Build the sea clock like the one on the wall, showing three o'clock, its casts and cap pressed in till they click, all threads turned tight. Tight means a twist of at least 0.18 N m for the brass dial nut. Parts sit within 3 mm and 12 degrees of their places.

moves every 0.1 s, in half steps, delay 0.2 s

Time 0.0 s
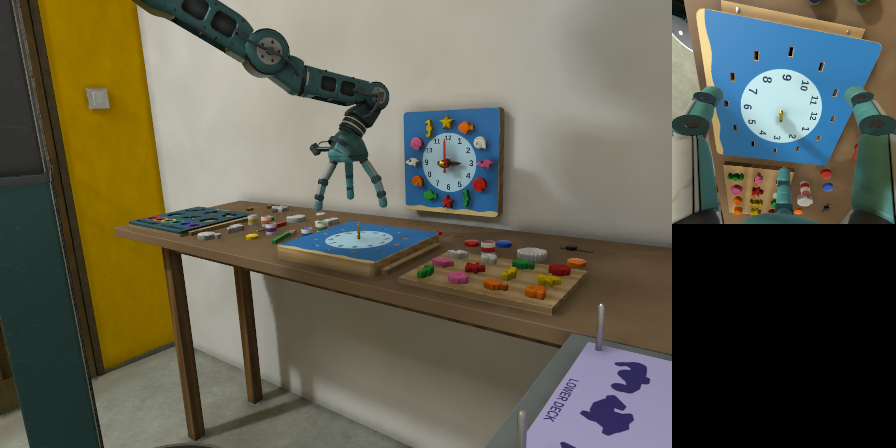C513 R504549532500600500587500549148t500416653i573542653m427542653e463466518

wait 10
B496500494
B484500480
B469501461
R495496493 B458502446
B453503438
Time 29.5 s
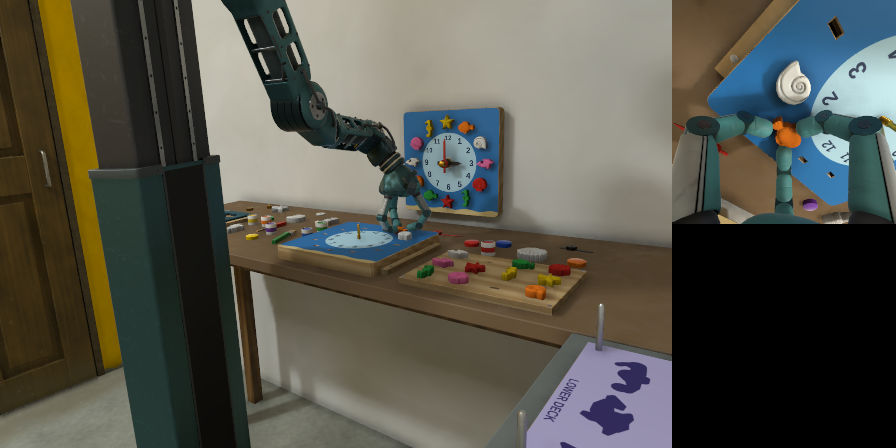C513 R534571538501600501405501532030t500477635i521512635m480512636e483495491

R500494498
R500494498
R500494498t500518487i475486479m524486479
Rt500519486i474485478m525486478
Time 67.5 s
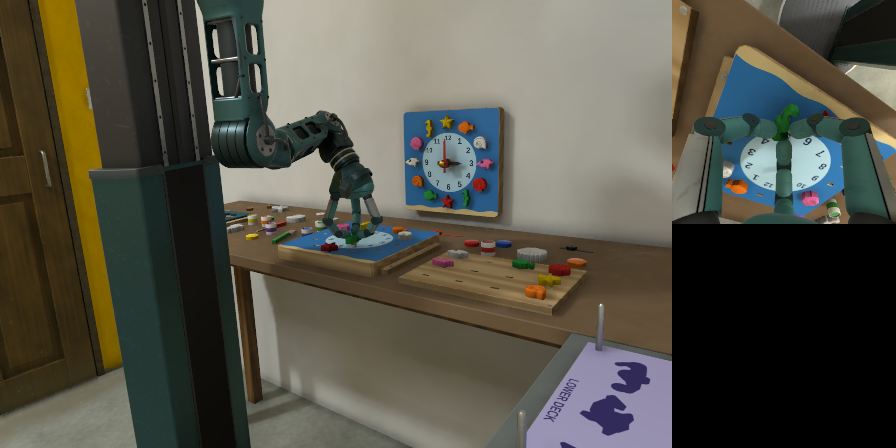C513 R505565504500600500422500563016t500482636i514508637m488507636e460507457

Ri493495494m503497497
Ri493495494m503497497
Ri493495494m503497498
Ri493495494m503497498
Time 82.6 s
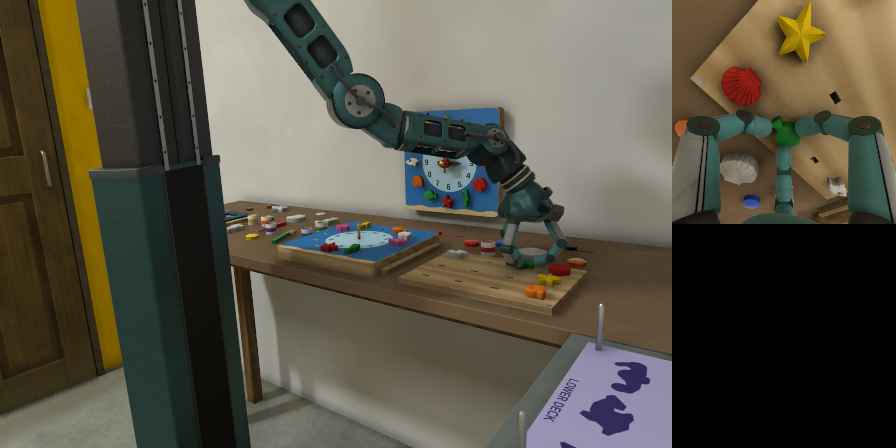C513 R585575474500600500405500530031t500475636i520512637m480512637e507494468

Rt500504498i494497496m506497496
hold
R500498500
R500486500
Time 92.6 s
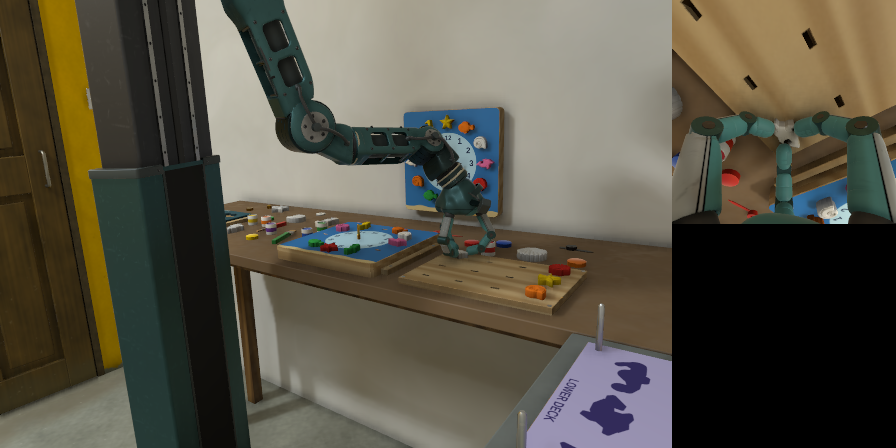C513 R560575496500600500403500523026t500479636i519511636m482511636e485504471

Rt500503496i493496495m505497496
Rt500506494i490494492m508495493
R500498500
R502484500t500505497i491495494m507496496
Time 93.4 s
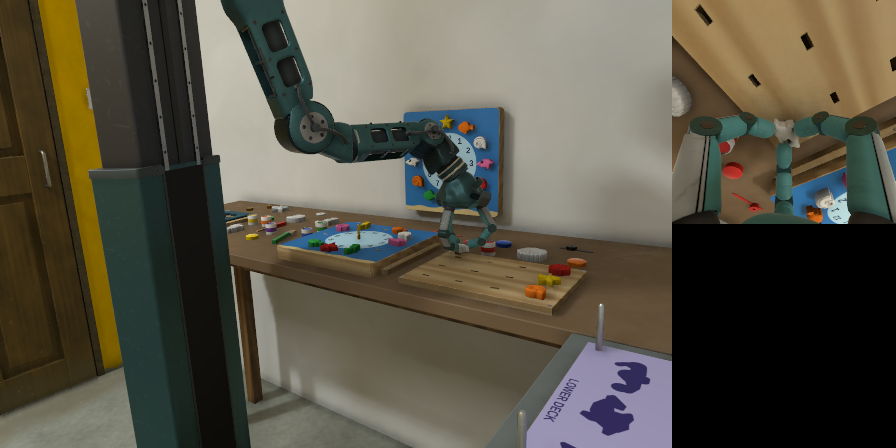C513 R560570496500600500403500523024t500479636i518511636m484510635e484504471

R454434531t500505497i491494494m506496496
R430462549t500506497i490494493m507496496
R414486559t500506496i489493492m508495495
R405500565
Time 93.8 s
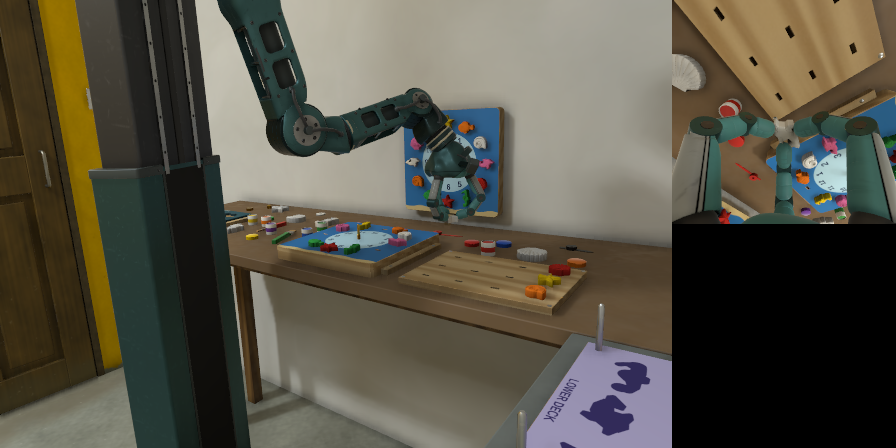C513 R554555501501600500403501523024t500479636i518511636m484510635e481505471

R405502565i489493492
R405502565i489493492
R407500565i489493492
R407500565
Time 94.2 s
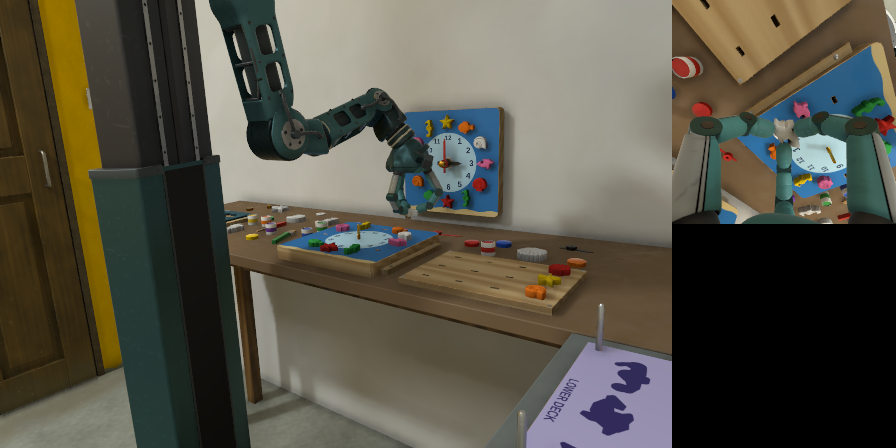C513 R534554514501600499403501523024t500479636i518511636m484509635e473506470

R407500565
R405500565
R407500565
R407502567
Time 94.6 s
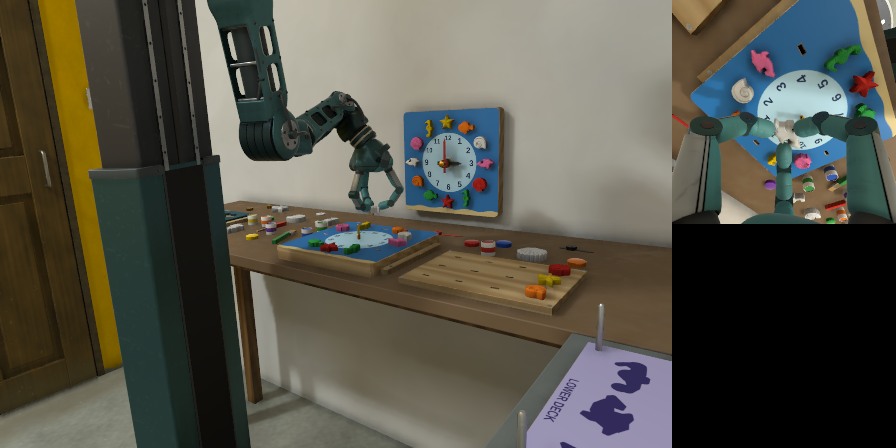C513 R514554527501600499403501523024t500479636i518511636m484509635e469506472

R409502564
R423512552i489493492m507496496
R443524539
R465538525
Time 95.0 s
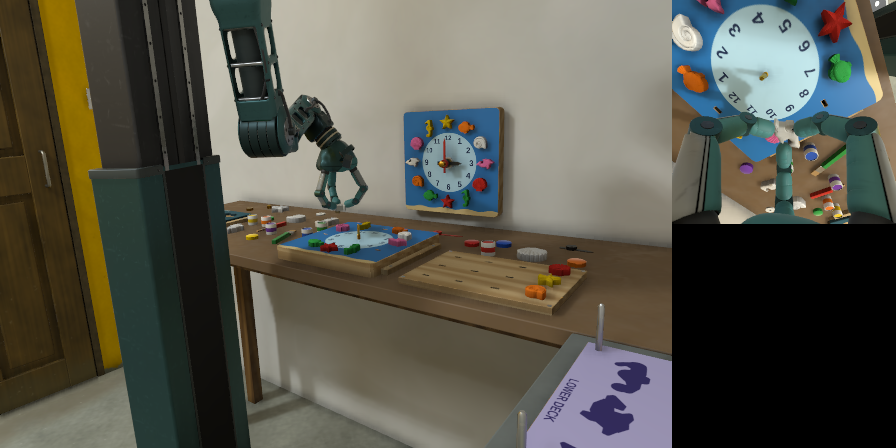C513 R495555540501600500403501523024t500479636i518511636m484509635e466505479

R482546513t500504498i492494494m504497498
R493544505i492494494
R498538500i492494494
R500524500i492494494
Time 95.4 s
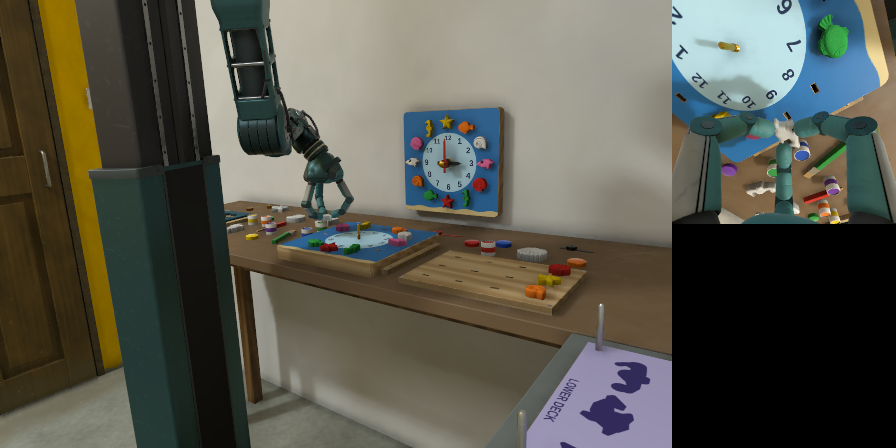C513 R488563545500600499403500523024t500479636i518511636m484510636e464504484

R500512500i492494494
Ri492494494
Ri492494494
Ri492494494
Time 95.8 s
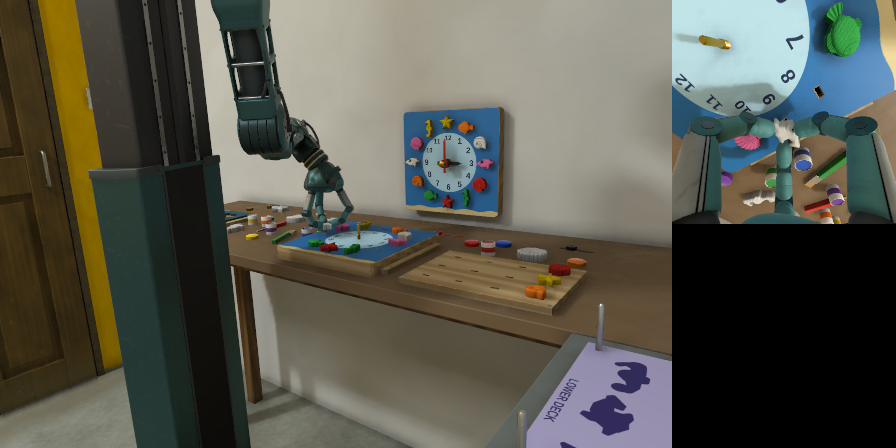C513 R488567545500600500403500523024t500479636i518511636m484509636e464504484

Ri492494493
Ri492494493
R502500498i492494493
R501502496500498500500i492494494
R502506498i492494494
R500510500i492494494m504498498
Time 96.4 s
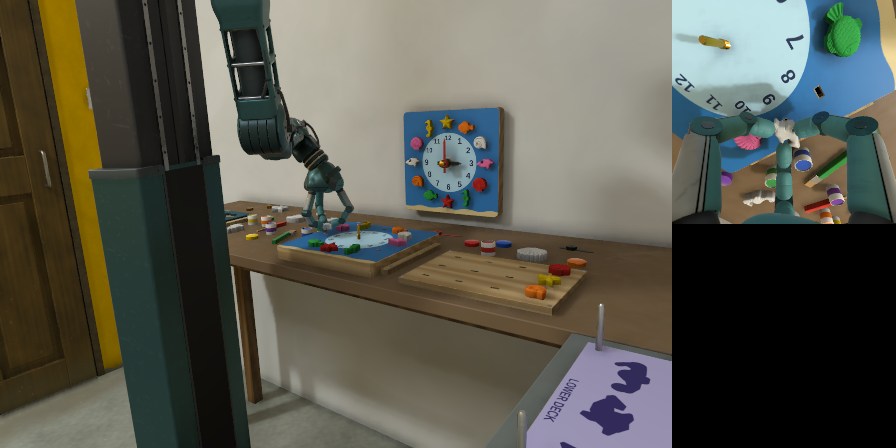C513 R488567545500600500403500523024t500479636i518511636m484509636e464504484

R500510500i492494494
R500508500i492494494
Ri492494494
R500502500i492494494
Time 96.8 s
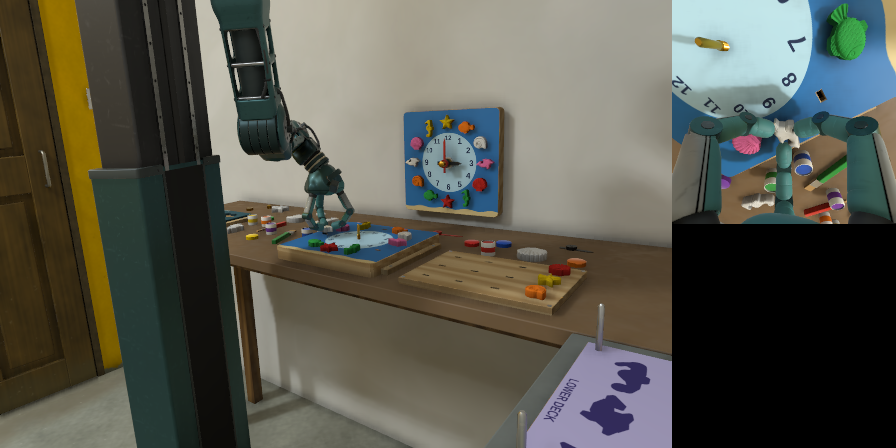C513 R488569545500600500403500522024t500479636i518511636m484509636e464504484

Ri492493494
Ri492493494
R500502500t500506496i490492493m506496497
R500512500t500511493i484489488m512493492
R500522498t500514490i480487483m517490487
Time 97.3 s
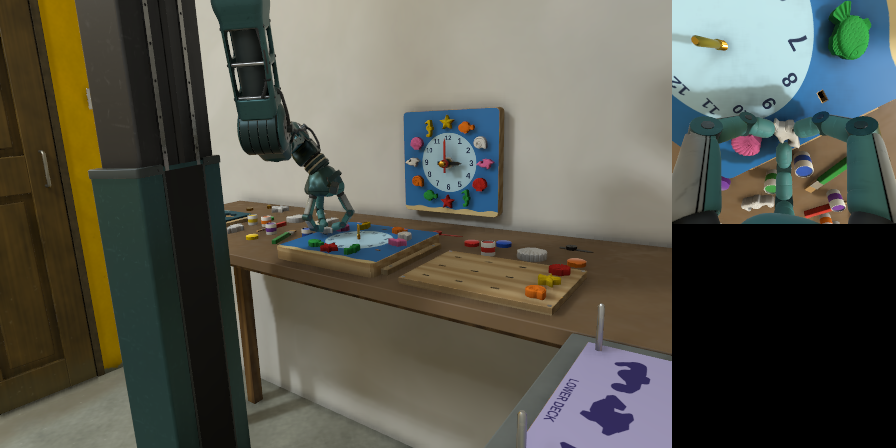C513 R488570545500600500403500522024t500479636i518511636m484509636e464504484

R500528498t500515489i478485480m518489486
R500532498t500517488i476484477m520488485
R499522496t500519486i473484477m522487481
R499506496i472484476m523487483
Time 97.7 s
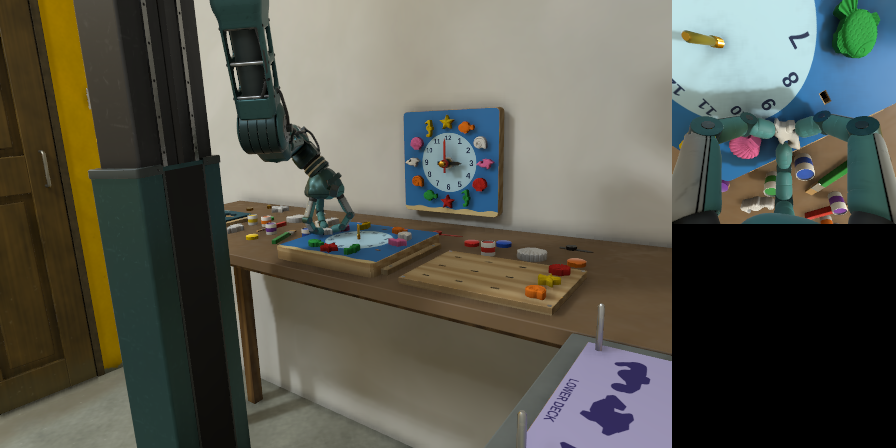C513 R488572545500600501403500522023t500480635i520511635m485509632e465504484

R501496494m523487482
R501490494500500500500i472484475m523487481
R501488494
Rt500519484i472484473m523487479
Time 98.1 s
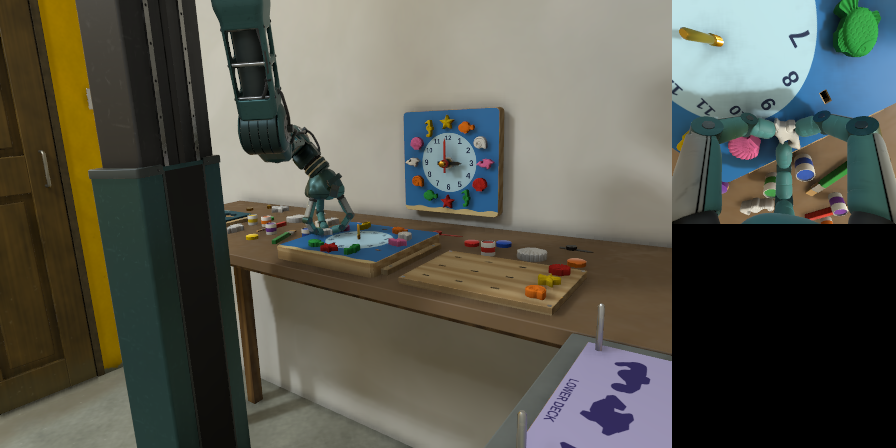C513 R488571545500600500403500522023t500481636i520511637m485509633e464504484

R501492496
Ri472484474m522487480
hold
hold
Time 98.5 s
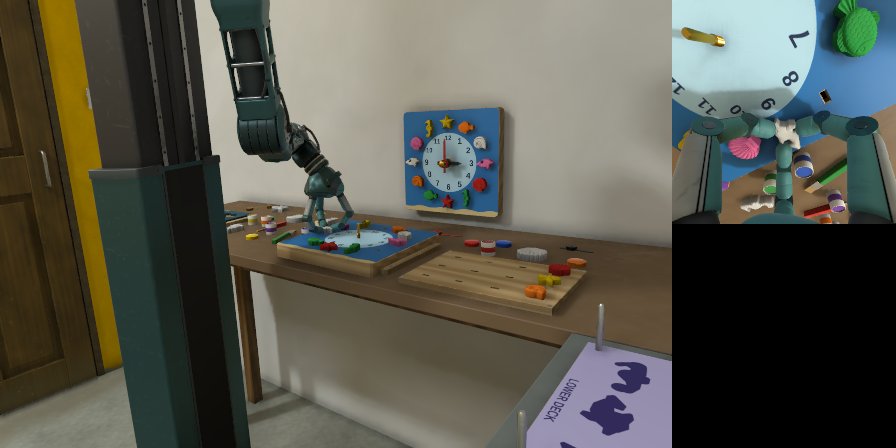C513 R488570545500600500402500522023t500481636i520511637m485508633e464504484

Rt500518485i473484475m521488481
R502498498t500510493i484491489m512493492
R502502498t500500499i499500500m501500500
R502498498t500499500i501500500m499500500
R501486496t500498500i502501500m499501500
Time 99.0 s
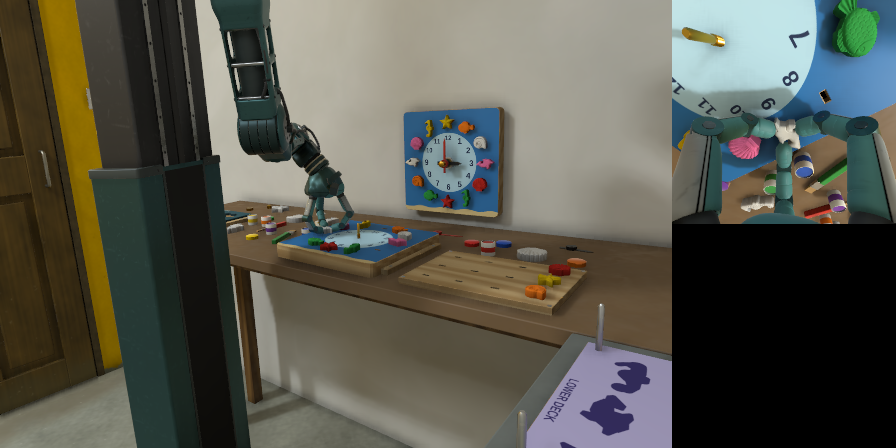C513 R488570545500600500403500522023t500481636i520511637m485508634e464504484

R503466493t500499500i500500499
R507446491t500496500i502501500m497502501
R521440477t500493500i505503499m493504501
R541454451500502500500i503502500m493504502
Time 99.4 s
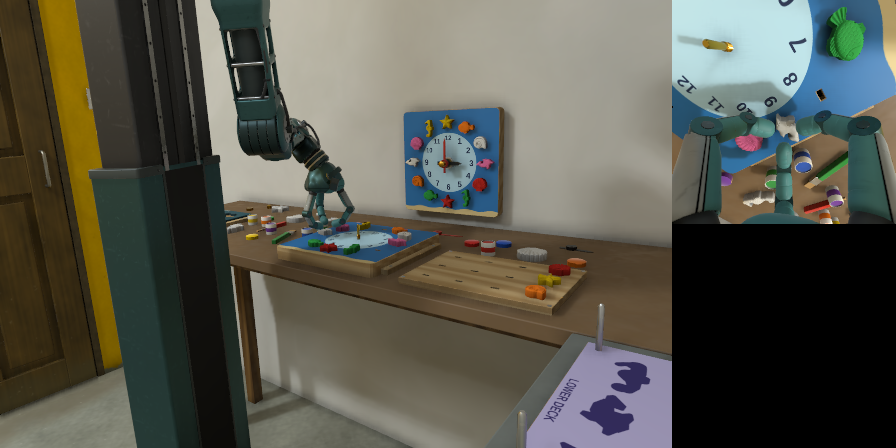C513 R489566544500600500403500522025t500479636i520512637m484509634e464504483

R558474429500504500500
R568490417500504500500m497502501
R572498414498504500500
R572500412498504500500
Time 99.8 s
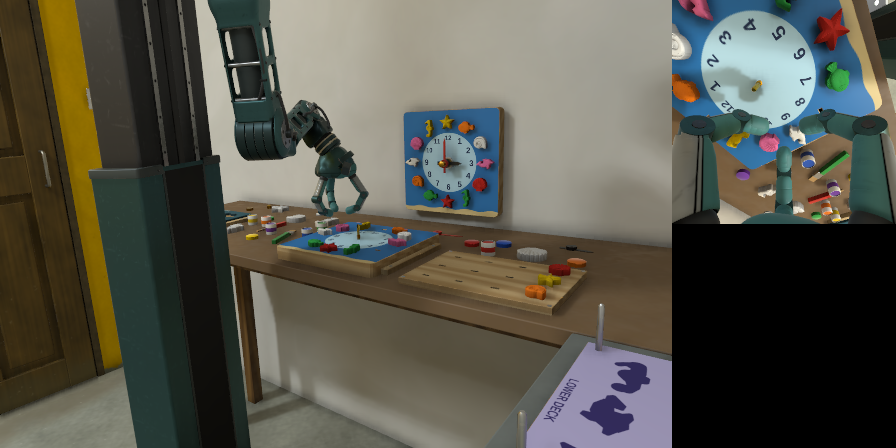C513 R498557534500600501403500524037t500473636i524514637m478513636e465506475

R570500415500504498500
R570502415500504498500
R572502414500504498500
R572500414500504498500
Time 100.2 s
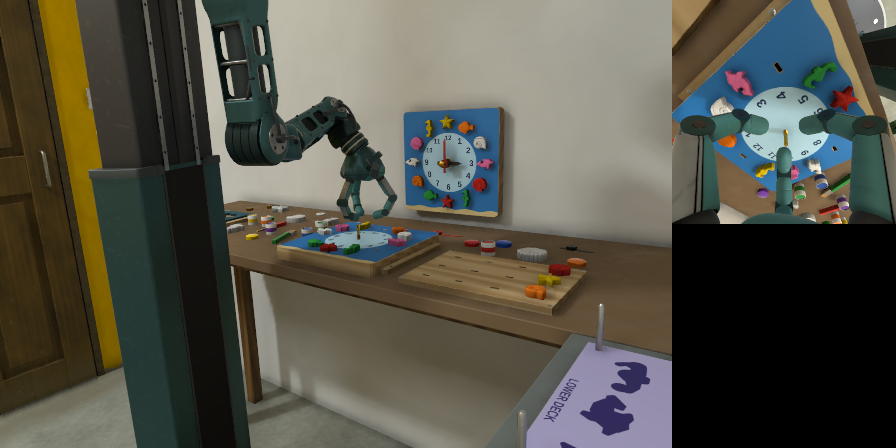C513 R513557516499600501404499527038t500472636i524514637m477514636e464507464

R572500414500506498500
R572500414
R572500416498504498500
R572500416498504498500
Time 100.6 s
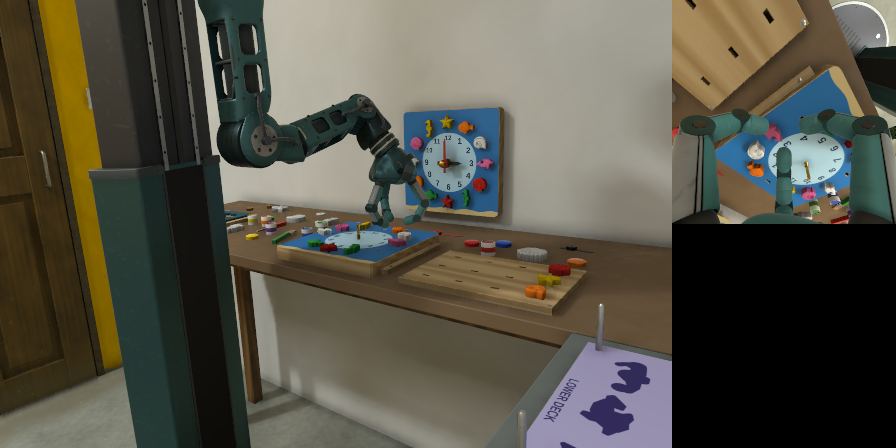C513 R528558498499600501405499530038t500472636i524514637m477514636e462507460

R572500414500504498500
R572500414500504498500
R572500414500504498500
R572500414498504500500
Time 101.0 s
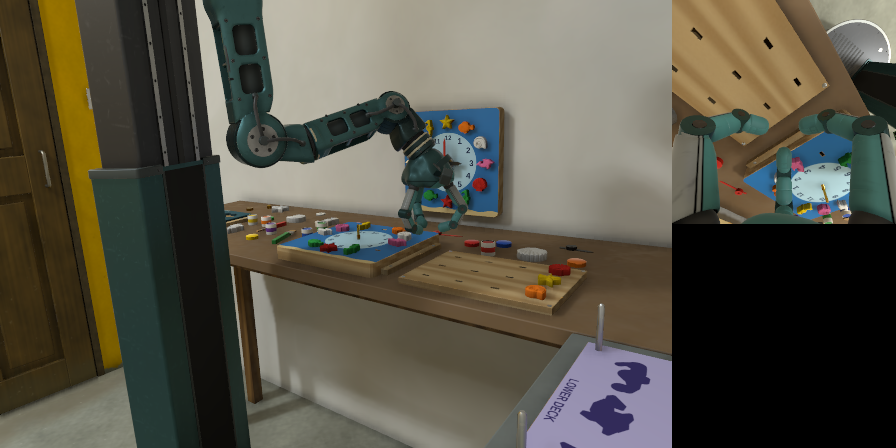C513 R543558480500600501405499533038t500472636i524514637m477514636e464507461

R572500414498506500500
R572498416
R570500415500504498500
R570500415500504498500
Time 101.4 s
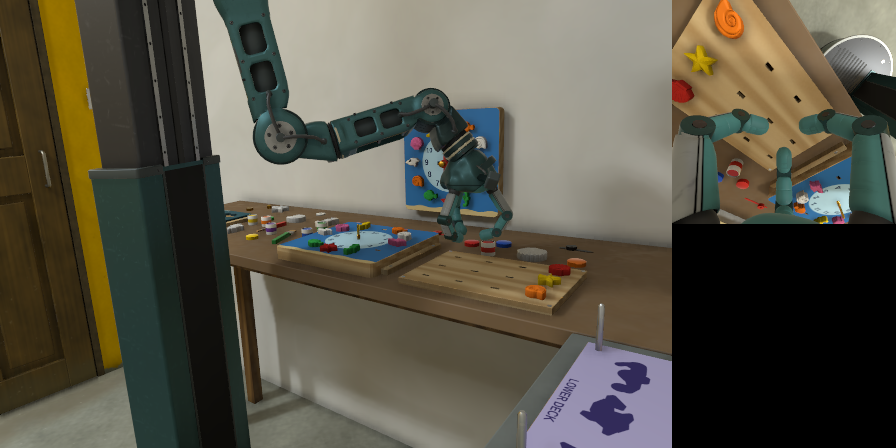C513 R558558462499600501407499536038t500472636i524514637m477514636e475507461

R567504419498504498500
R558508431498504498500
R543522449
R527536468
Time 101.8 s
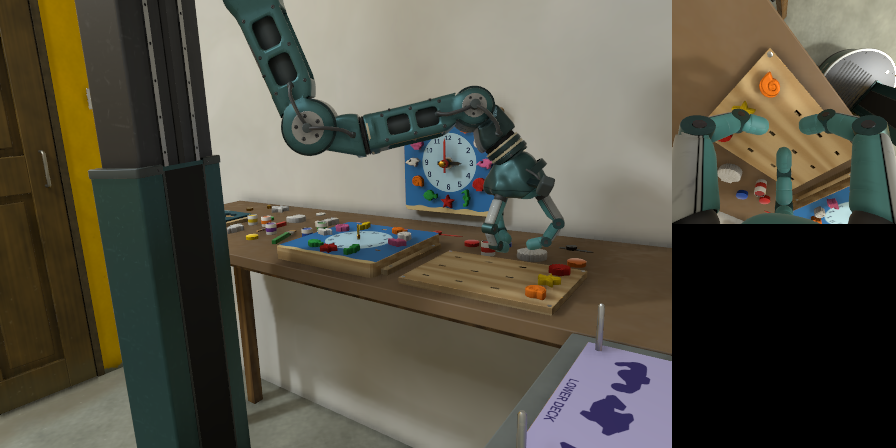C513 R570558447500600501407499538038t500472636i524514637m477514636e489503458

R514544484
R505542493
R500532500
R498518500
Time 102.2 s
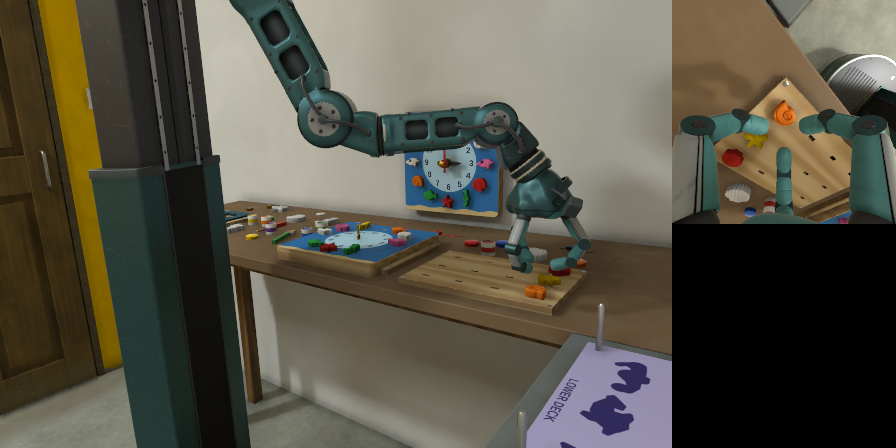C513 R577566438500600500408500539038t500472636i524514637m477514636e496500455

R500506502
R500502500500502500500
hold
hold
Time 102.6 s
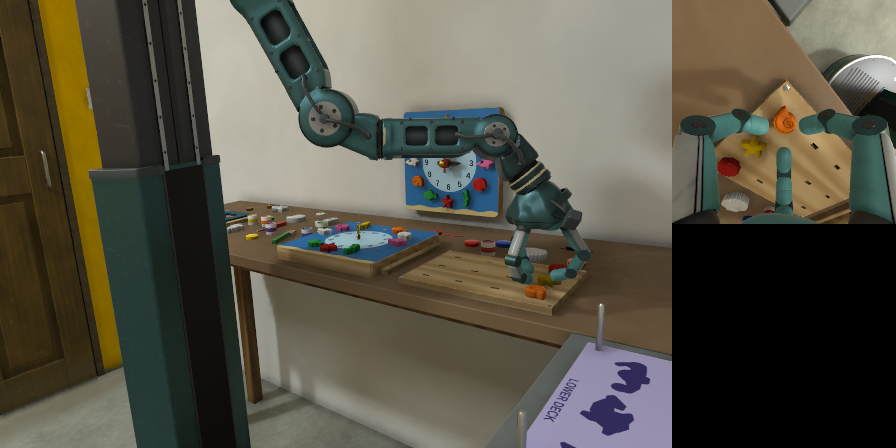C513 R577569438500600500408500539038t500472636i524514637m477514636e496500455

R498512500
R498522500
R498526500
R500522500
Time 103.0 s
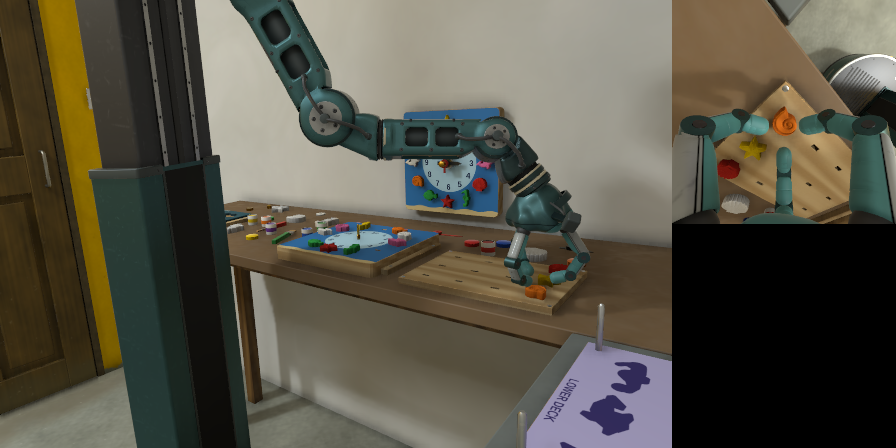C513 R577571438500600500408500540038t500472636i524514637m477514636e497500455

R498514500
R500506500
hold
Rt500504500i497498499m502499500
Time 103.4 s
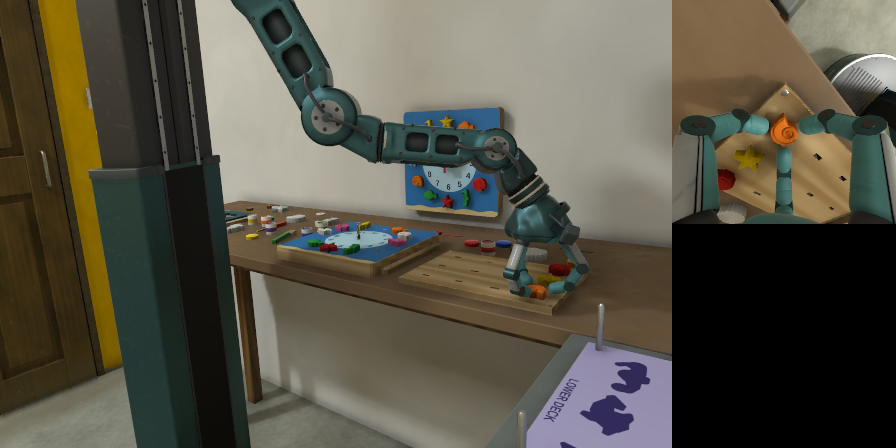C513 R577575438500600500408500540038t500472636i524514637m477514636e498500455

Rt500506500i495497499m504498500
hold
Rt500504500i496498500m504498500
Ri496498500m504498500
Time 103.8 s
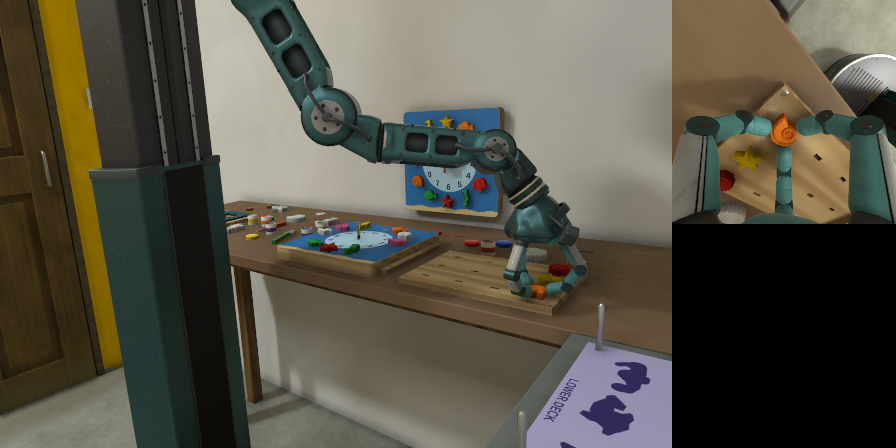C513 R577575438500600500408500540031t500477636i521512636m479512636e498500455

Rt500498500i499500500m501500500
Rt500501498i497498497m503498497
Rm503498497
R500498500t500503499i496497498m504498498
R500484500t500503499m504498499
R500466500t500504498i495497498m505497498
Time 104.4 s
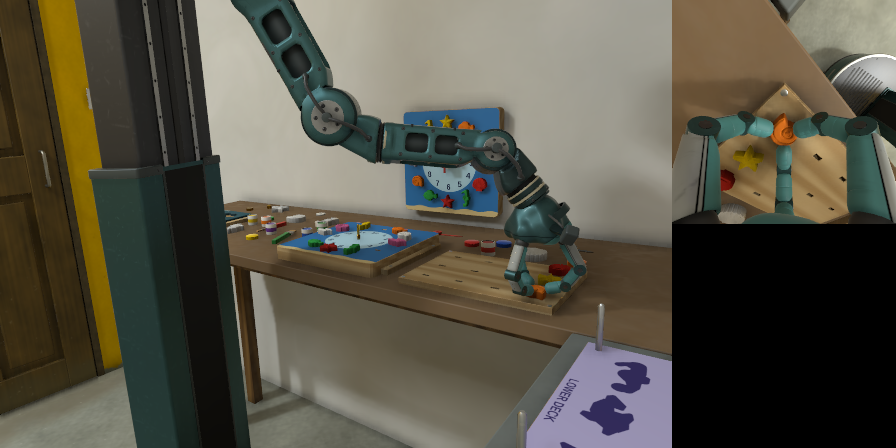C513 R577575438500600500408500540026t500478636i518510635m482511635e498500455

R500440500i494497497m506497497
R497420505t500505497i493496496m507496496
R479418521
R460434540t500506497i492495495m508495495
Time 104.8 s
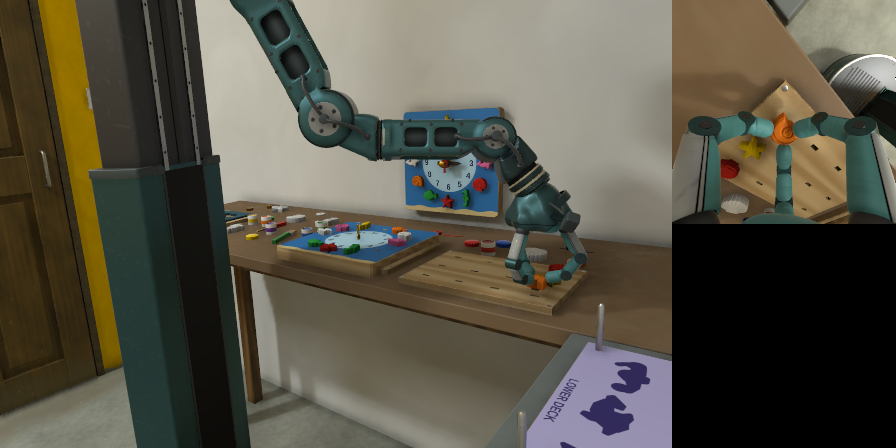C513 R577568438500600500408500540026t500478636i517510636m482511636e496500455

R436464560m509495495
R424486574t500507496i491495494m509495494
R417500581i490494494m510494494
R417502581
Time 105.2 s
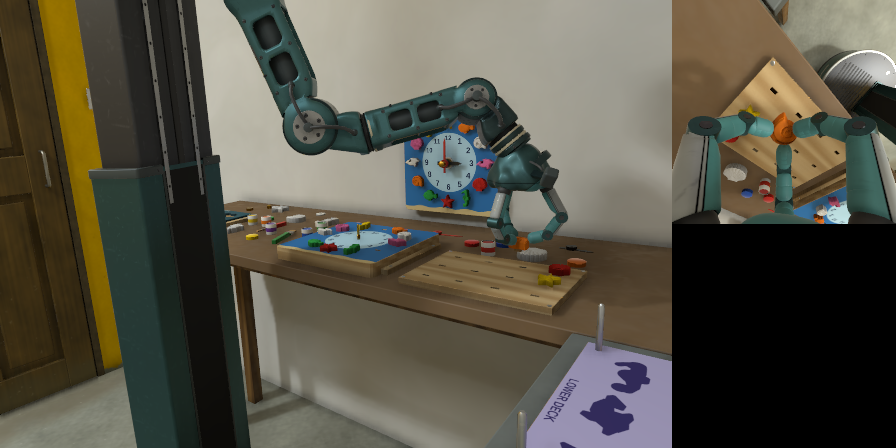C513 R569554446501600500408501540025t500478636i517510636m482511636e487504458

R419502581
R419502581
R419502581
R417500579
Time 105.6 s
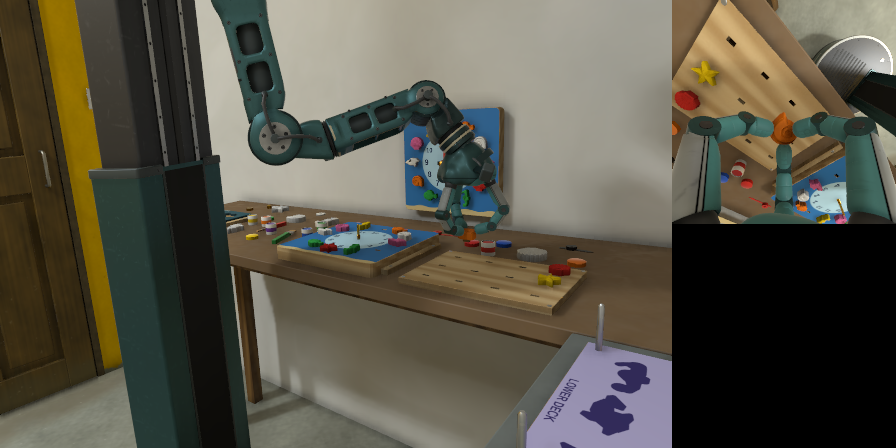C513 R552554463501600500408501540025t500478636i517510636m482510636e471507461

R417500579
R417502581
R419502581
R419500581
